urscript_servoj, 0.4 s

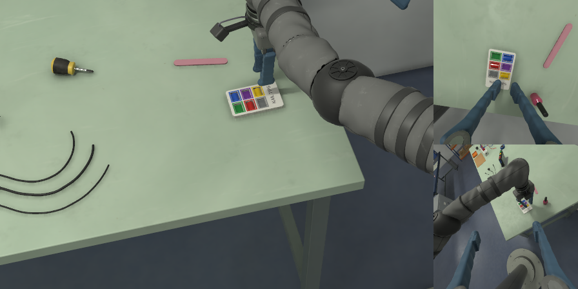R joints 79 51 -49 141 -129 101 37, 420 -94 357, 47 49 -73, 41 -86 -32, 124. L joints 80 -7 -91 38 114 -99 -60, 648 -51 59, 1 0 -100, 69 -73 1, 23. Camera 163 835 1177, 34 -49 -80, -86 -51 -6
servoj([1.3709, 0.8956, -0.8495, 2.4660, -2.2431, 1.7548, 0.6511]) # right
rq_move(0) # right
servoj([1.4005, -0.1277, -1.5840, 0.6609, 1.9873, -1.7275, -1.0558]) # left
rq_move(208) # left

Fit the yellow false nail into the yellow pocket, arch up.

servoj([1.3717, 0.8947, -0.8501, 2.4658, -2.2438, 1.7556, 0.6515]) # right
servoj([1.5043, 0.1862, -1.5936, 1.2920, 1.8585, -1.6423, -0.7620]) # left
rq_move(132) # left
